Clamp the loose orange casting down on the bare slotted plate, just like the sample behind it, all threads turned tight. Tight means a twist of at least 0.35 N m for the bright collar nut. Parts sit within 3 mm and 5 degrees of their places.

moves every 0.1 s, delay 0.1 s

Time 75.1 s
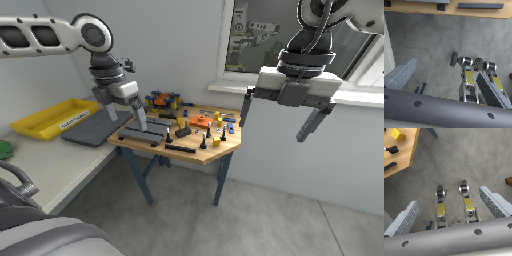C538 R542545309500600500590500456110e593500259 L449554330500600500590500456110e388502291

hold
R506502494
R517504484
R527506474500501500500
R534508467
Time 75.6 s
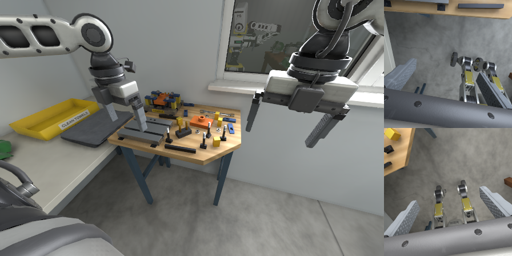C538 R548546303500600500590500456110e600501253 L449554330500600500590500456110e388502291

R537509464500501500500
R537509463e530510458
R537509464499501500500e527510455
R537509464499502500500
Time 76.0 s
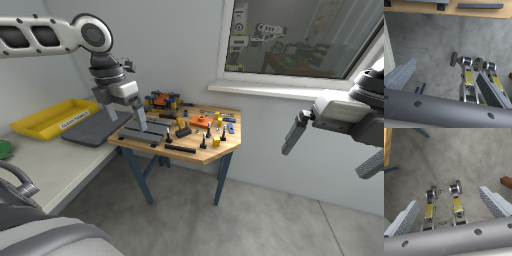C538 R564550287500600501589501455110e613506235 L449554330500600500590500456110e388502291

R538509464
R538509464
R537509463500501500500
R537509463499502500500
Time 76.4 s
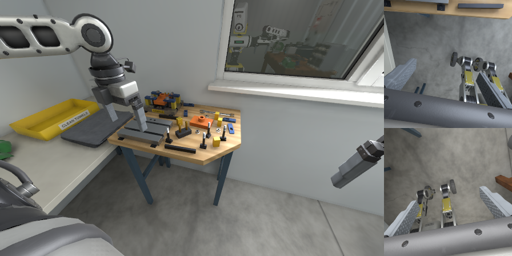C538 R580554271499600501588501453110e621515213 L449554330500600500590500456110e388502291

R537508464
R537508465500501499500
R537509464500501499500
R538509463
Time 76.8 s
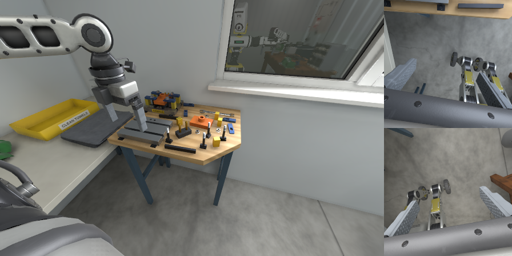C538 R597558255500600500587500451110e620524190 L449554330500600500590500456110e388502291

R538509464499501500500
R537509464500502500500
R533508468
R526506474e488514477 Le500500500
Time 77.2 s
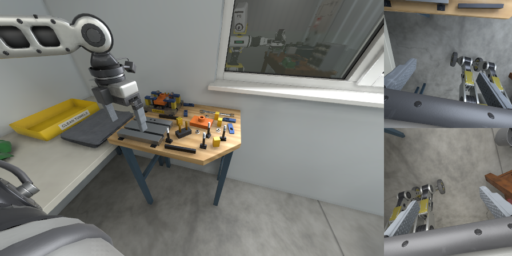C538 R612562240499600501586501450110e613531172 L449554330500600500590500456110e388502291

R516504485
R507502494
hold
hold
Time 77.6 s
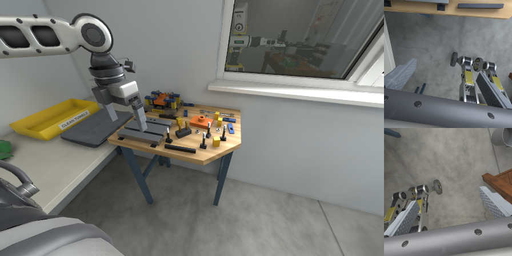C538 R616563236500600500587500450110e611534168 L449554330500600500590500456110e388502291

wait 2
B501500500
B507500502
R500500501 B518500506
B531500510
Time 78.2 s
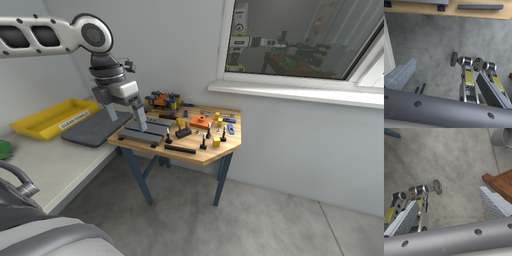C537 R616563236500600501586500450110e612534169 L449554330500600500590500456110e389502292

B543501514
B552501517
B559501519
B563501520
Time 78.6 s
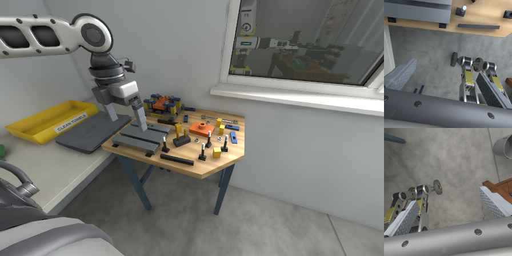C538 R616563236500600500587500450110e611534169 L449554330500600500590500456110e389502291

B565501520
B564501520
B560501520
B555501518
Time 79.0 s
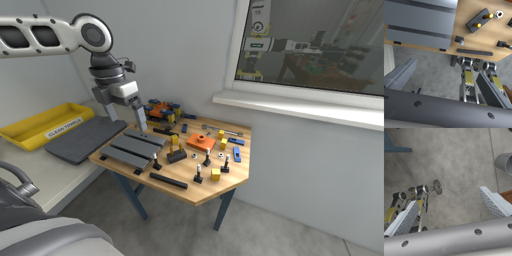C538 R616563236500600500587500450110e611534168 L449554330500600500590500456110e388502291

B547501515
B537501512
B526500509
B514500505
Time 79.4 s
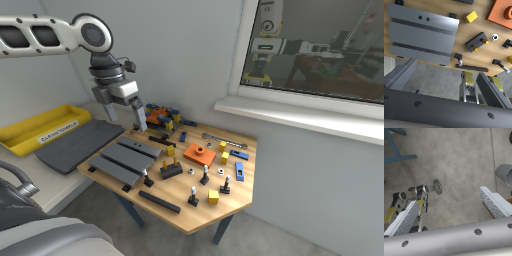C538 R616563236500600500587500450110e611534168 L449554329500600500590500457110e388502291

hold
hold
hold
hold
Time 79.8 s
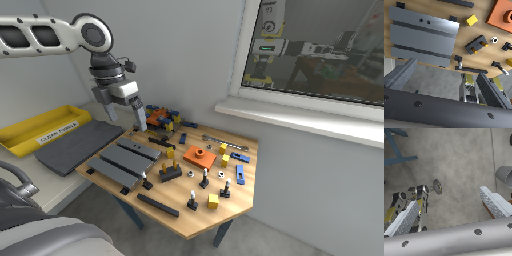C538 R616563236500600500586500450110e612534169 L449554330500600500590500456110e389502291

hold
hold
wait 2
L500501500500499499500
L499502499499498499500
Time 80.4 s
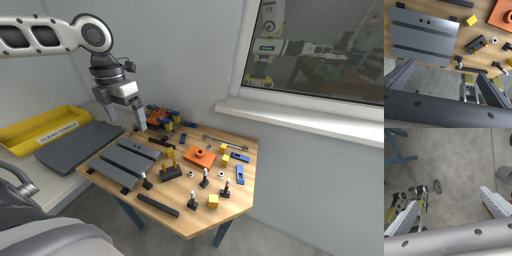C538 R616563236500600500587500450110e611534169 L449554330500600500590500457110e388502291

L498503498499496498500
L498505498499495497500e493510496
L498507497498494495500e492514496
L499508496497493494500
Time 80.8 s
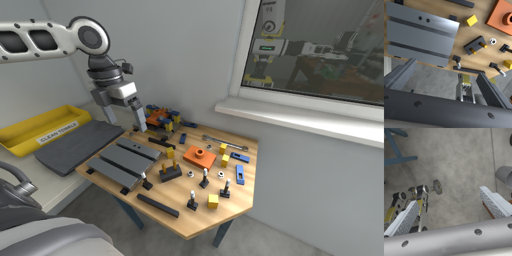C538 R616563236500600500587500450110e611534169 L449556329504600499593496462110e386507290

L501510495497492494500
L504512494496492494500
L509512493496492493500
L513513493495493492500e497527503
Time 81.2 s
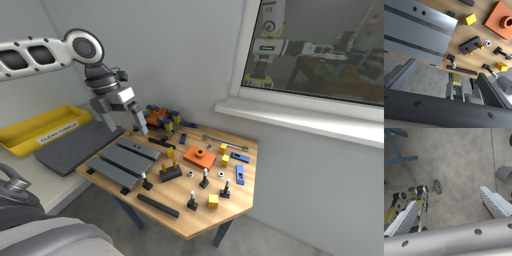C538 R616563236500600500587500450110e611534169 L450561326514599494595485474110e383518290

L518513492494494492500e499530507
L523512490494496492500e504533511
Re501500500 L527511489494497493500e508533515
L531510487493499494500e513531520
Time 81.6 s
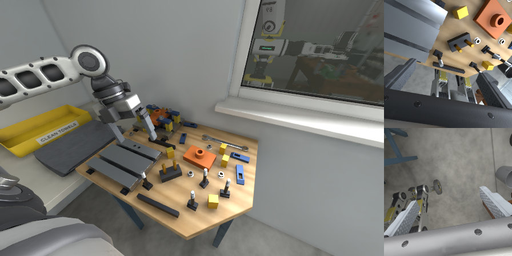C538 R616563236500600500587500450110e611534169 L458566323527596488594472484110e384532294

L535507486494501495500e517526523
L537504484495503496500e521523525
L538501482496504497500e525518527
L537500481498506499500e527512528
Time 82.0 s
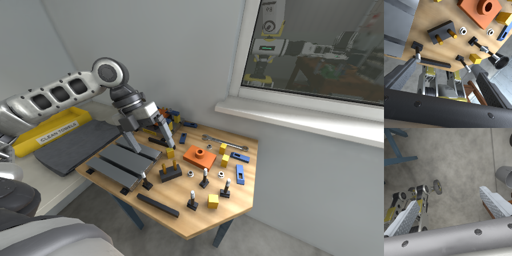C538 R616563236500600500586500450110e612534169 L473569316532592479592464484110e393542305

L535499480499507501500e531506529
L532498480501507503500e534500529
L528498479502507504500e533494526
L524498480504507505500e534489524
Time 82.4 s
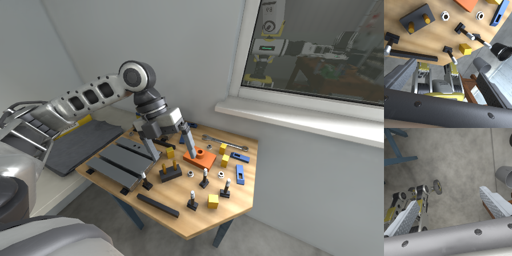C538 R616563236500600500587500450110e612534169 L488568307527593476591467475110e408542318

L520499482506507506500e533485521
L515499484507506507500e533481518
L512500486507505507500e530479515
L508501488507504507500e526481512
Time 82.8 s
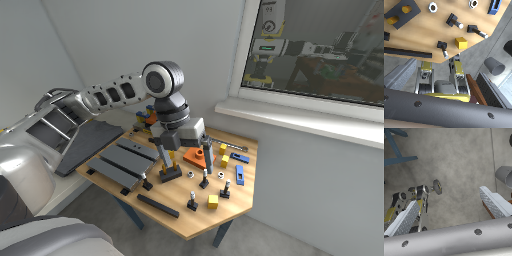C538 R616563236500600500587500450110e611535169 L496568300516597482591479464110e422535326

L506501491508503507500e524480510
L504501494508503506500e522479506
L502501496507503505500e516481504
L501501497506502505500e515485503
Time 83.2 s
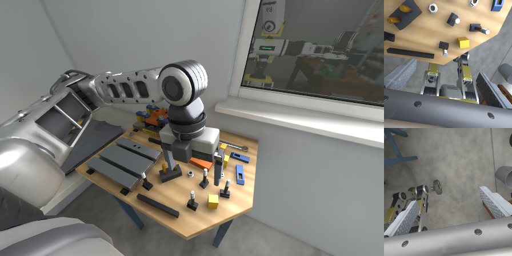C538 R616563236500600500587500450110e612534169 L498568296505600493590492458110e431526329

L500501498505501504500
L500501499503500502500e507491500
L500500500502500501500
hold
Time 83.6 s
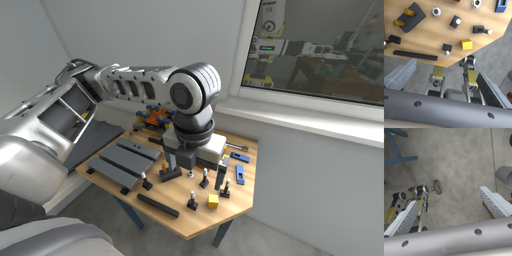C538 R616563236500600500587500450110e611534169 L498569296500600500590500457110e435522329

hold
hold
L499516499500500500460
L499532499499500500460
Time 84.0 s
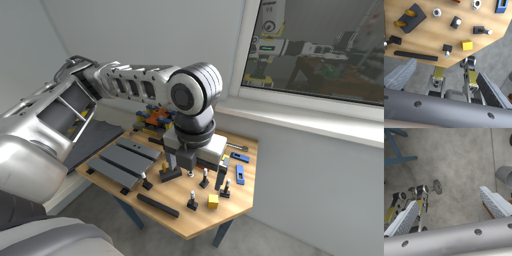C538 R616563236500600500587500450110e612534169 L498569296500600500590500456110e435523329

L499537499499500500460
L499533499500500500460
L499520499500500500467
hold
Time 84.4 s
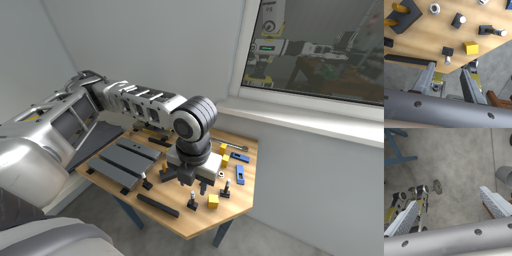C538 R616563236500600500586500450110e612534169 L498584295500600499590500456028e435531329

hold
hold
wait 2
L500511501
L500523501501501500500
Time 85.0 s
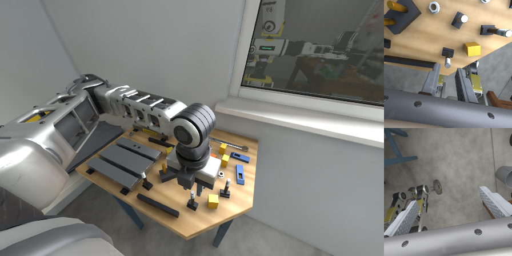C538 R616563236500600500586500450110e611534169 L498585295500600499590500456028e434532329

L499534501
L500539500
L500531500
L500517499
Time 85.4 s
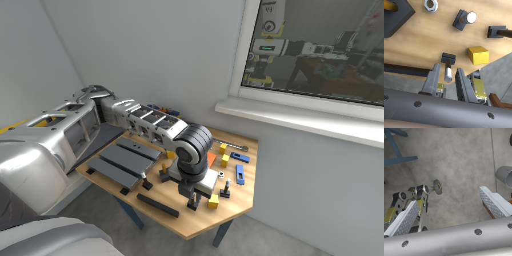C538 R616563236500600500587500450110e612534169 L498599295500600500590500456028e434540329

L500506500
hold
L500500500
L500500500500500500472
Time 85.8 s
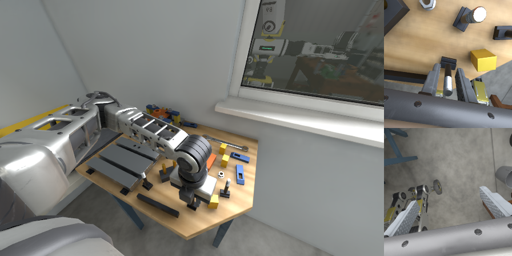C538 R616563236500600500587500450110e612534169 L498602295500600500590500456028e434541329

hold
hold
hold
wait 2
L498486502
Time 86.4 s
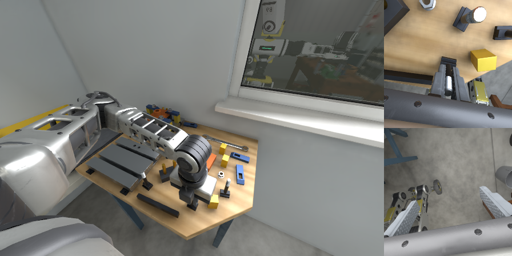C538 R616563236500600500587500450110e612534169 L498602295500600500590500455011e434541329

L496471505e493481501
L490461511e483473499
L484458518
L478461525
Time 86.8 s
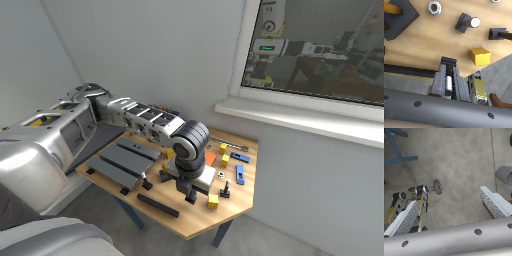C538 R616563236500600500587500450110e611534169 L495589299500600500590500456011e427532328

L473467530
L469475534500499500500
L467482536
L466489537
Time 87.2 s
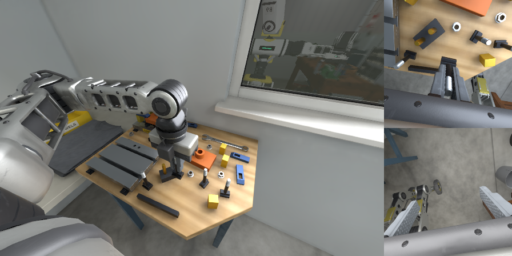C538 R616563236500600500587500450110e611534169 L483576312501600500590499456011e409528320

L466496538500499501500
L467507537
L470519534
L479533523
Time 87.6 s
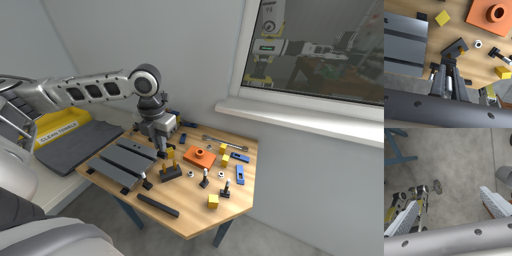C538 R616563236500600500587500450110e611534169 L468577328500600499590500457011e398530311

L488542512
L495541505501500500500
L499531501
L501517499
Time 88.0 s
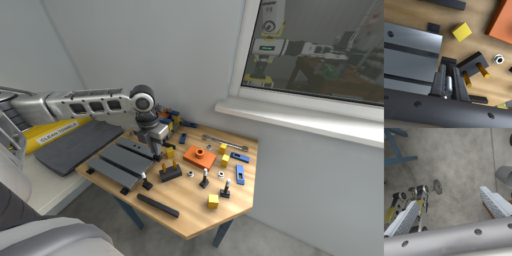C538 R616563236500600500586500450110e612534169 L463593333500600500590500457011e396534309

hold
hold
hold
hold
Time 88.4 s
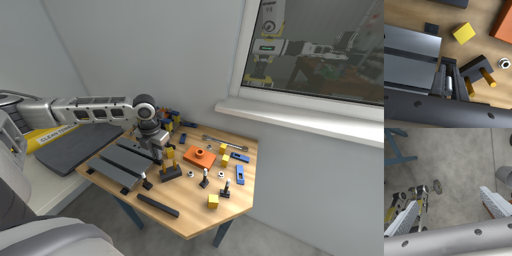C538 R616563236500600500587500450110e612534169 L464596333500600500590500457011e396534309

L500503500
L500507500e503499502
L499508501e501498501
L498505502
L494503502
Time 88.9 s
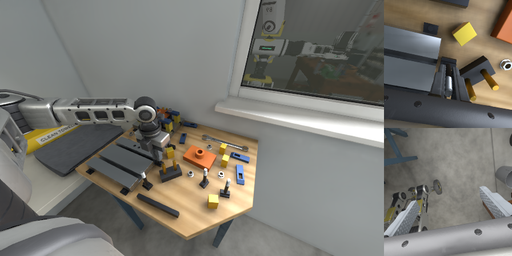C538 R616563236500600500587500450110e612534169 L464599333500600500590500457011e396534309

L491501503
L494500503
hold
L500500500500500501500
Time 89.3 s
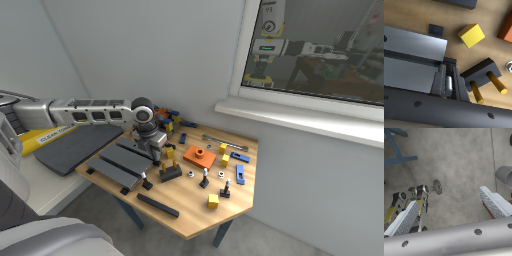C538 R616563236500600500587500450110e612534169 L461599334500600500590500457011e395534308

hold
hold
L488499505
L476499511
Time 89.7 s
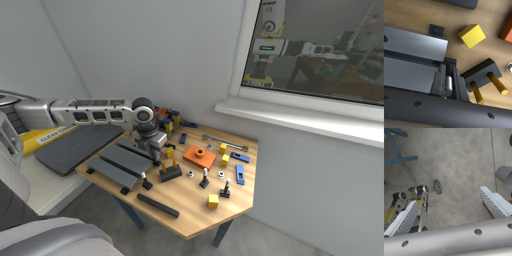C538 R616563236500600500587500450110e612534169 L461599335499600500590501457011e394533307

L468500515
L465500516
L464499517
L465499517
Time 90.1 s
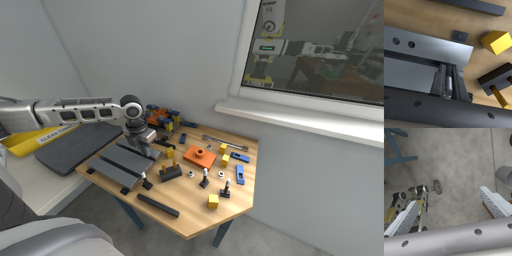C538 R616563236500600500587500450110e612534169 L447599341500600500590500457011e388532300

L465499517
L465499516
L464499516
L465499516
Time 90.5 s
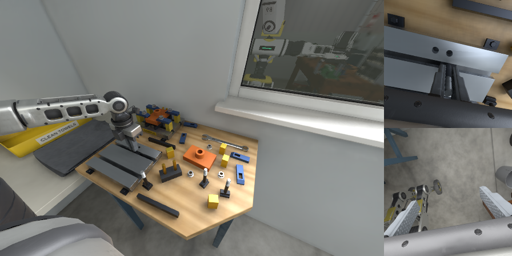C538 R616563236500600500587500450110e612534169 L431599348500600500590500457011e384531295

L469499514
L475499512
L485499507
hold
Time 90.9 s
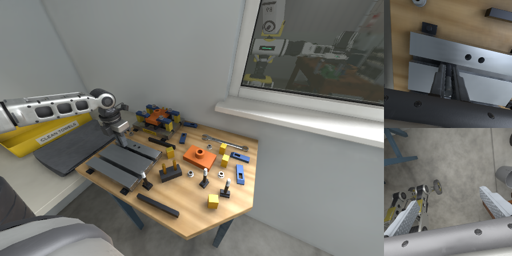C538 R616563236500600500586500450110e612534169 L419599354500600500590500457011e383531293

hold
hold
hold
L500500500500500500513
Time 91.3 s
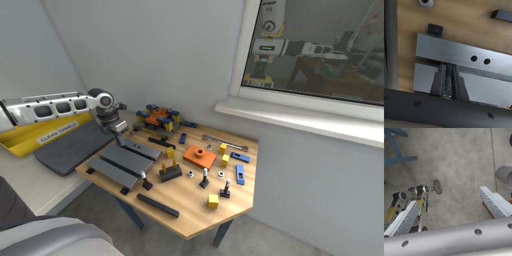C538 R616563236500600500586500450110e612534169 L419599354499600500590501457011e383531293

hold
hold
hold
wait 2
L501486500
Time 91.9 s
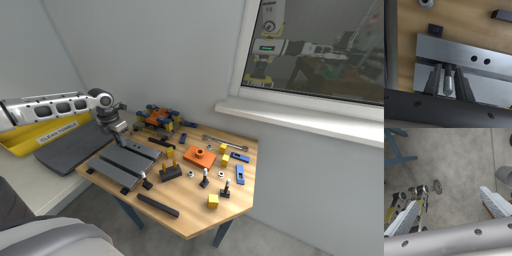C538 R616563236500600500587500450110e612534169 L419599354499600500590501457024e383531293

L501472500
L502460498
L504456495
L512459486500501500500
